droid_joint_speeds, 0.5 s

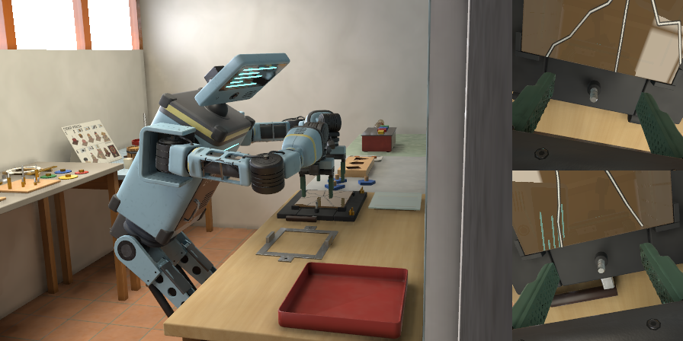R joints 114 17 -73 98 -94 100 -10, 483 -16 79, 0 8 -100, 100 -1 -1, 80. L joints 114 52 -73 113 -89 98 -31, 483 242 77, 1 -7 -100, -100 0 -1, 80. Torso joints 333. Base. Camera 853 -1860 533, -29 94 -19, 96 29 -4

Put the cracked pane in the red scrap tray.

[-0.12, 0.03, -0.08, 0.02, -0.12, -0.10, -0.01, 0.27, -0.13, 0.01, -0.05, -0.01, -0.12, -0.11, -0.04, 0.27, 0.000, 0.000, 0.000, 0.000]
